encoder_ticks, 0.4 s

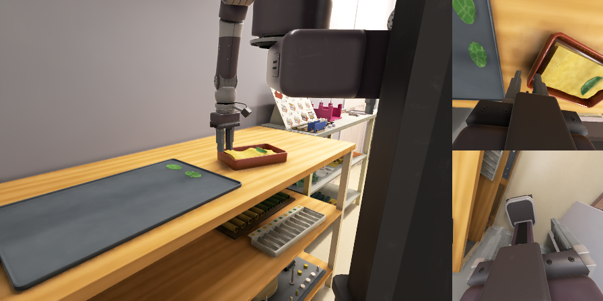R joints -11 14 34 121 0 10 10, 322 -139 1098, 0 0 -100, 0 -100 0, 94. L joints 18 62 22 78 1 19 25, 464 315 938, 0 0 -100, 68 -73 0, 28. Torso joints 926. Base. Camera -437 267 1195, 96 5 -29, 5 -100 2
1926,2211,2438,3424,2051,2167,2167,94,2247,2751,2294,2934,2056,2261,2330,28,926,0,0,2048

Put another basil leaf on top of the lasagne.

1926,2211,2438,3424,2049,2167,2169,94,2398,2765,2330,2951,2054,2195,2264,28,926,0,0,2048
